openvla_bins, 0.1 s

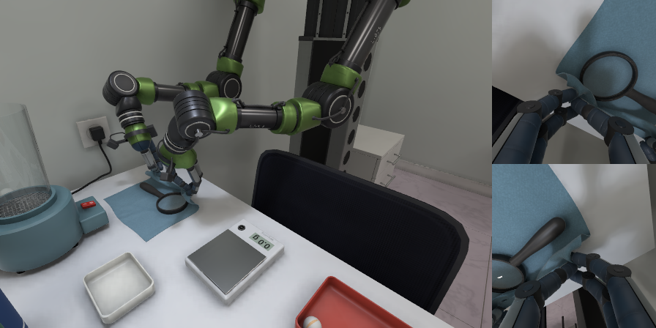R -270 10 745, 17 75 64, -34 -57 75, 0, tips 0 -4 145, 12 6 147, -12 -1 145. L -150 62 657, 10 73 67, -97 -7 22, 0, tips 0 5 145, 12 -6 147, -12 2 146. Base. Camera 1181, 0 -88 -47

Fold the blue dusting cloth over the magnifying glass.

123 133 125 134 134 127 0 128 128 128 128 128 128 128 128 128 124 133 125 135 126 123 0 128 128 128 128 128 128 128 128 128 128 128 128
